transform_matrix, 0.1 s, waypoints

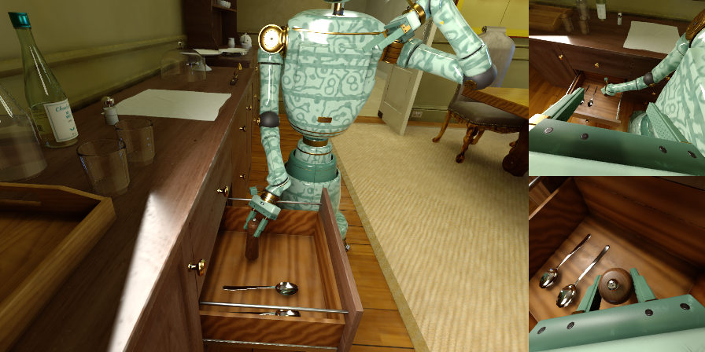R 512 -273 160, 45 -43 -78, -69 -73 0, 47. L 331 83 778, 15 -77 -62, -99 -7 -15, 110. Camera 1293 -225 833, -87 -1 -49, -4 100 4
right matrix: 0.569 -0.687 0.451 0.512 -0.538 -0.726 -0.428 -0.273 0.621 0.001 -0.783 0.160; gripper: 0.047
left matrix: -0.075 -0.986 0.148 0.331 -0.639 -0.066 -0.766 0.083 0.766 -0.152 -0.625 0.778; gripper: 0.110

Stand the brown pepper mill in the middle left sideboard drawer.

right matrix: 0.570 -0.687 0.450 0.512 -0.545 -0.726 -0.420 -0.272 0.615 -0.006 -0.789 0.137; gripper: 0.037
left matrix: -0.076 -0.986 0.148 0.331 -0.639 -0.066 -0.767 0.083 0.766 -0.153 -0.625 0.777
